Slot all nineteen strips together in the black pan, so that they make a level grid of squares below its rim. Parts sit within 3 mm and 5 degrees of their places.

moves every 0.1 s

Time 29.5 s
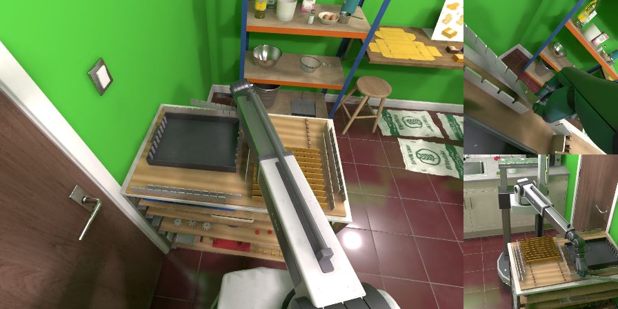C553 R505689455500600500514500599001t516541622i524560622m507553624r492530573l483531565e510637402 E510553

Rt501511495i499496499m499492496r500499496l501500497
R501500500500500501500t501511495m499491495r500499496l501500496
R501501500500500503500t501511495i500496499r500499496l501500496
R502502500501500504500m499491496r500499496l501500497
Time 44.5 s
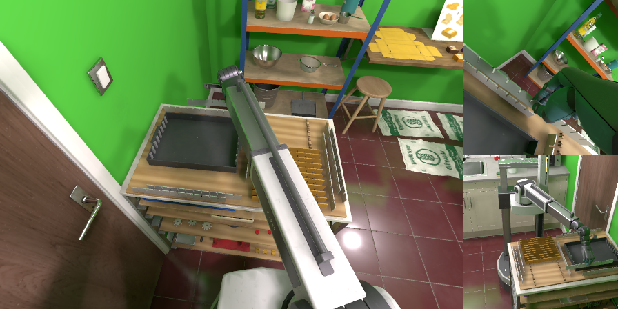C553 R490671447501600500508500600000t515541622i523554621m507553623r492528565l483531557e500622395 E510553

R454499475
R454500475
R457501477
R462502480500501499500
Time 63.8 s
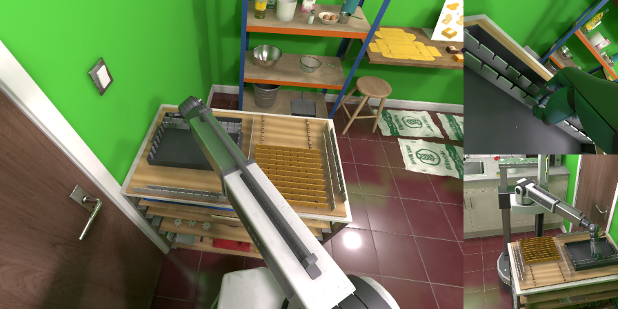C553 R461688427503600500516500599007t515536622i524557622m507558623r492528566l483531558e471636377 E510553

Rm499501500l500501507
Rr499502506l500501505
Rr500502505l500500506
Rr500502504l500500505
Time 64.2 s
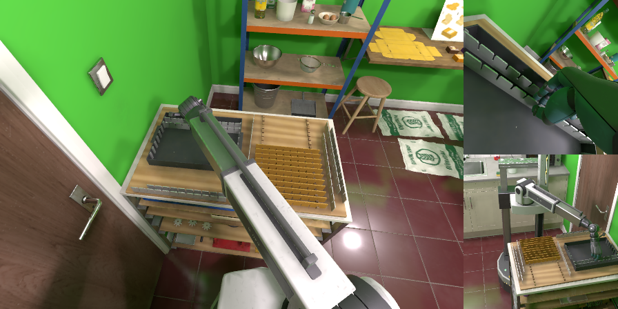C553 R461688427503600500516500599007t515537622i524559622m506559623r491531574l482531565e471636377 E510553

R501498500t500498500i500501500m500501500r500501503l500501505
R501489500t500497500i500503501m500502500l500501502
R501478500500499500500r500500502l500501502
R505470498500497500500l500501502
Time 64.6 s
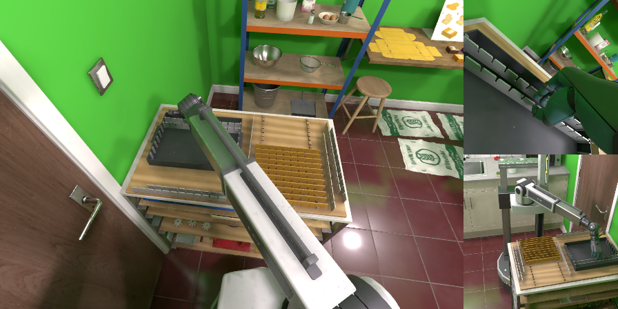C553 R461684427503600500515500599011t515535622i524561623m506560623r492532577l482532569e471633377 E510553

R510468496500493501500
R516477493500488501500
R521489490500484500500
R523497488500482500500
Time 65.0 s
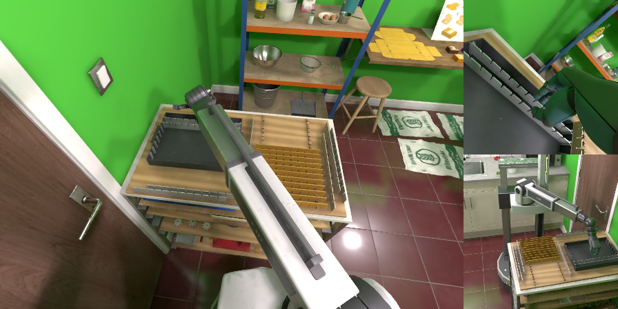C553 R467675424502600500500500600012t515534622i524561623m506561623r492532578l482532570e480625373 E510553

R524499488500481501500
R525500488500481501500
R525500488500481501500
R524500489499481500500
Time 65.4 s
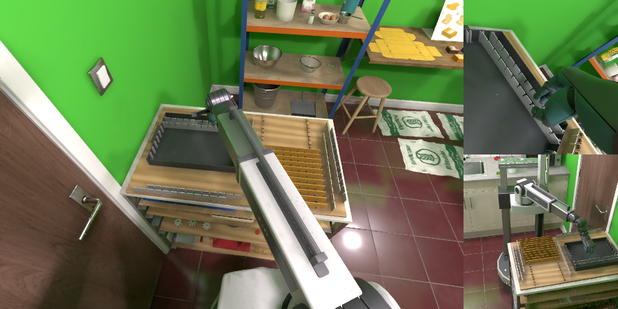C553 R476675419501600501472499596012t515534622i524561623m506561623r492532578l482532570e496625369 E510553

R524500489499481500500
R524500488499481500500
R524500488499482501500
R524500488499482500500
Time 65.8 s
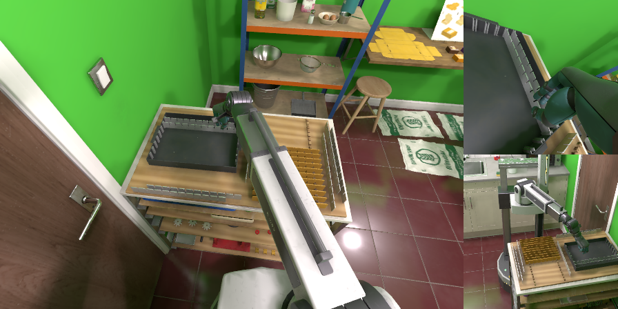C553 R486675413501600501448500585012t515534622i524561623m506561623r492532578l482532570e509625367 E510553

R525500488500481500500
R525500489500481500500
R524500489499481501500
R524500488499481501500
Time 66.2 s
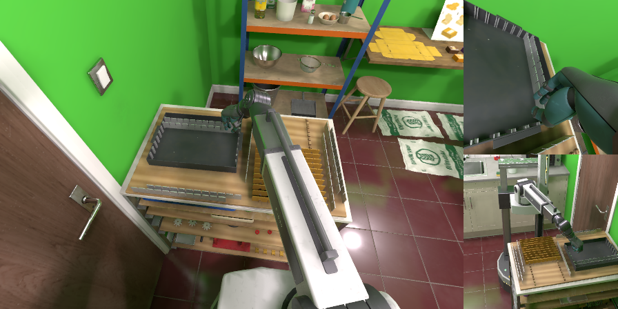C553 R495675408500600501427500568012t515534622i524561623m506561623r492532578l482532570e522625367 E510553

R524500488499481500500
R524500489499481500500
R524500489499481500500
R524500488499481500500
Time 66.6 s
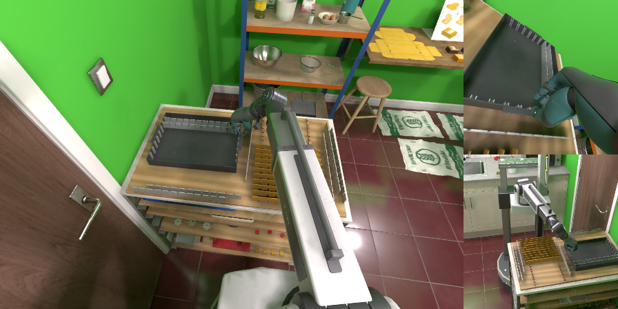C553 R505675403500600501411499545012t515534622i524561623m506561623r492532578l482532570e533625368 E510553

R524501488499482500500
R523505489499483500500
R520510491499485500500
R514515494499490500500
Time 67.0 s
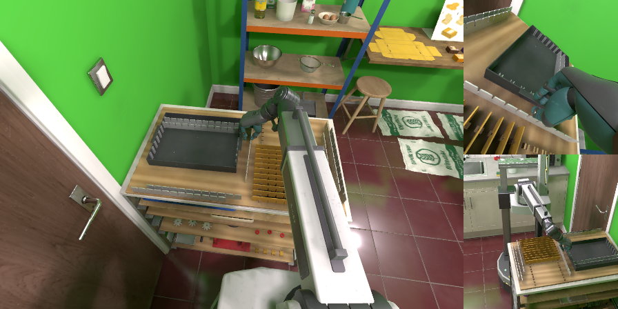C553 R514677398499600500402499522012t515534622i524561623m506561623r492532578l482532570e542626370 E510553

R507518498500495499500
R502512500
hold
R501500500
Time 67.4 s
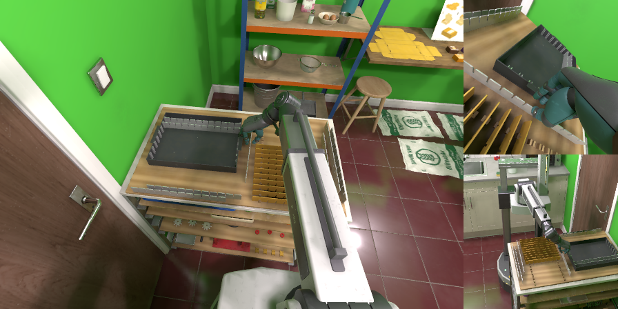C553 R515682397500600500402500517012t515534622i524561623m506561623r492532578l482532570e543630371 E510553

hold
R501501501
R502505507
R503510513
R503513515499499500500
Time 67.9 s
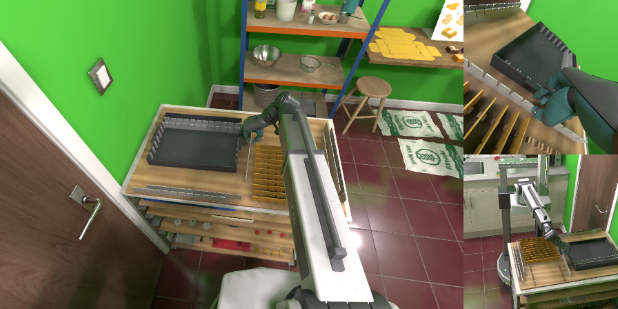C553 R516684400500600500402500517012t515534622i524561623m506561623r492532578l482532570e543632373 E510553

R502513514
R502512508
R502511503
R501507500
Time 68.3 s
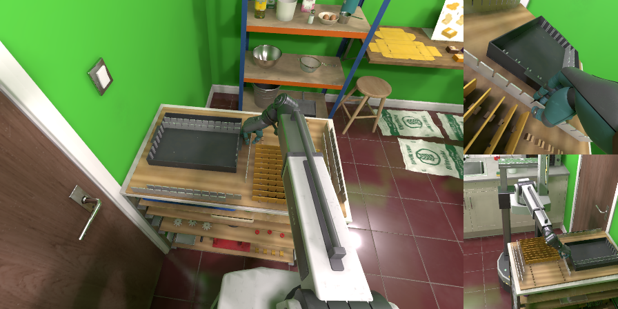C553 R516689403500600499401500517012t515534622i524561623m506561623r492532578l482532570e543637378 E510553

hold
hold
Rt500503500i500498500m500498500
Rt501502500i500499500m500499500
Rt501506498i499497499m500498499r500499497l501500498
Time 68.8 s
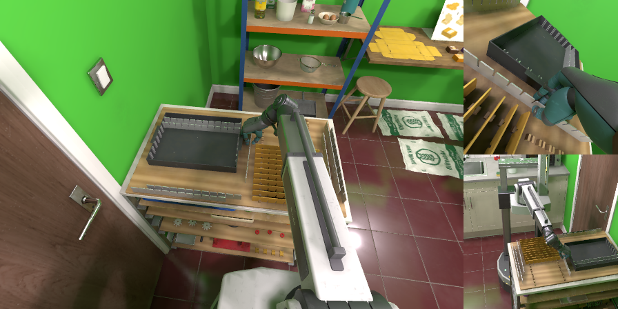C553 R516690403500600500401501517009t515536622i524560622m506560623r492532578l482532570e543637377 E510553

Rt500501500i500498500m500499500r500500499l501500500
Rt500501500i500499500
Rt500503499i500499500m500499500r500499498l500500499
Rm500498500r500499496l501499497
Rt500499500i500501500m500501500r499500500l500500501
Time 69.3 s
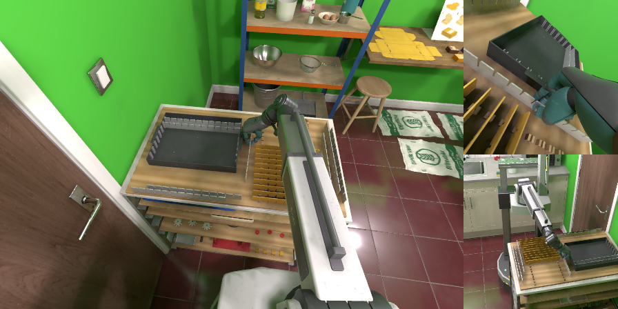C553 R516690403500600500401501517003t515540621i523558622m506558623r492531576l482532568e543637377 E510553

Rt500502500i500498500m500499500r499500500l500500501
Rt500498501i500499500r500501502l500501503
Rt500501500i500498500l501501501
Rt500498501i501500500r500500501l501501502
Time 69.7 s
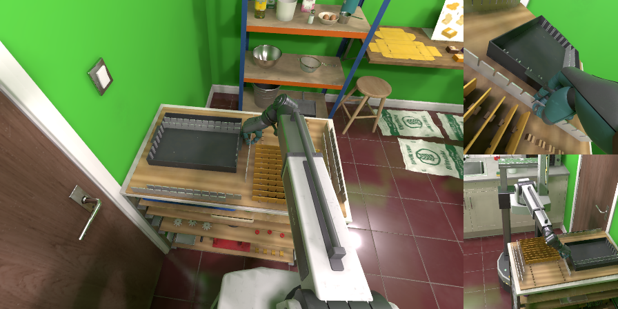C553 R516690403500600500401501517003t515540621i523557622m506557623r491532578l482532570e543637377 E510553

Ri501500500l500500501
Rt500500501i500499500m500499501l500500501
Rt500504500i500495499m500496500
Rt500505500m500495500
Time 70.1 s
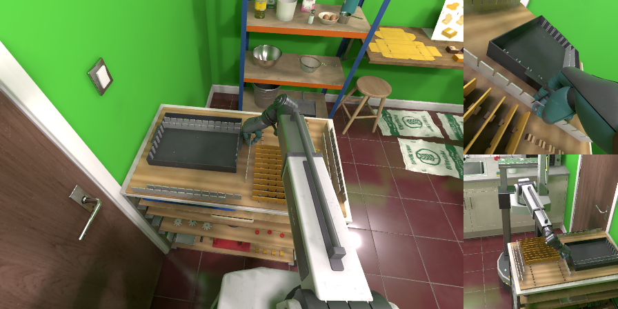C553 R516690403500600500401501517002t515539622i524556621m506556623r491531579l482532571e543637377 E510553

Rt500502499i499499499m500499499
Rt500505498i499499500m500499499r500499497l501500498
Rr500499496l501499497
Rt501506498i500497499m500496499r500499496l502499496
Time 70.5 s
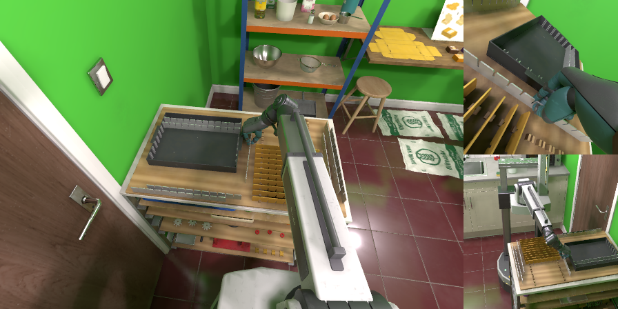C553 R516690403500600500401501517000t515540622i524555621m506555623r491531576l482532568e543637377 E510553

Rt501508498i499496499r500499496l501499497
Rt501512495i499494498m500493497r500499496l501500497
Rt502516493i498492497m499492496r500499496l501500496
R500496501500499501500r500499496l502500496
R499491501500498501500r500499496l501500496
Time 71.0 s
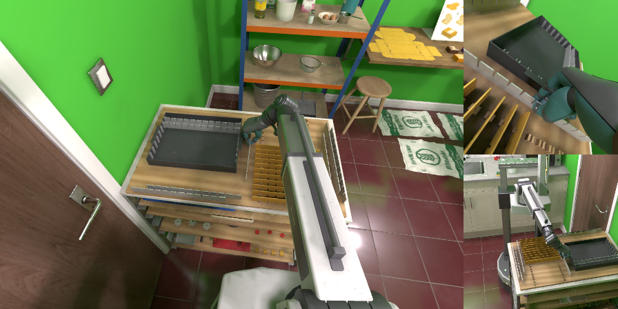C553 R516689403500600500401500516000t515541622i524554621m506554623r492529571l483531563e543637378 E510553

R498483501r500499496l501500496
R498477501r500499496
R499475500r500500496l500500497
R499477500500500500500
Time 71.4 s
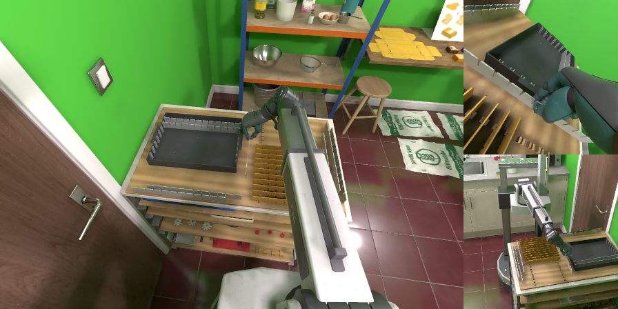C553 R515681403500600500401500515000t515541622i524554621m506554623r492528567l483531558e542630378 E510553

R500486501r500500497
R501494501
Rr500500497l501500500
R501500500
hold
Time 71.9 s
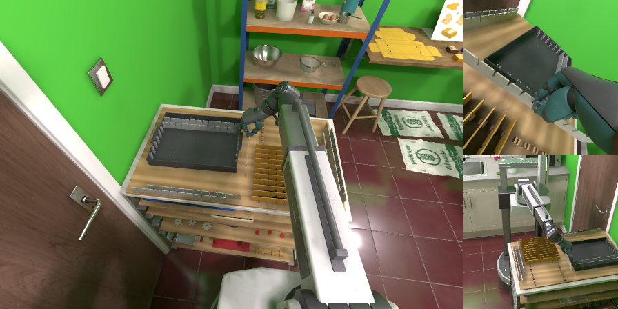C553 R514677403500600500401500515000t515541622i524554621m506554623r492528565l483531556e542627378 E510553

hold
hold
R501500500
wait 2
R499490501500502500500
R496481502500504500500
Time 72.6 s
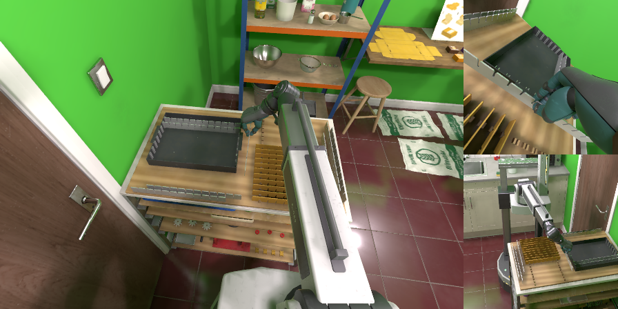C553 R514675404500600500401500517000t515541622i524554621m506554623r492528564l483531556e542626378 E510553

R490482503500509500500
R484490505501514500500
R479496506501518500500
R478498507501519500500
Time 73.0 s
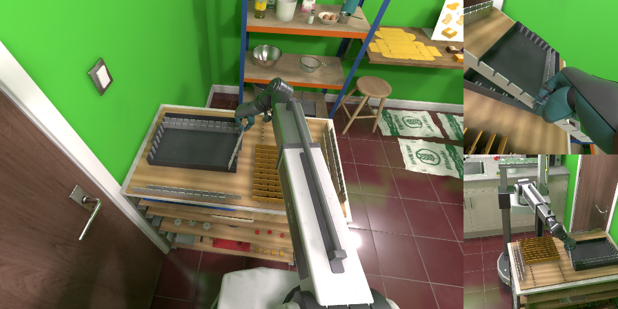C553 R506671406500600500407500537000t515541622i524554621m506554623r492528564l483531556e536621374 E510553

R478499507501519500500
R479500507501519500500
R479500506501519500500
R479500506500519500500
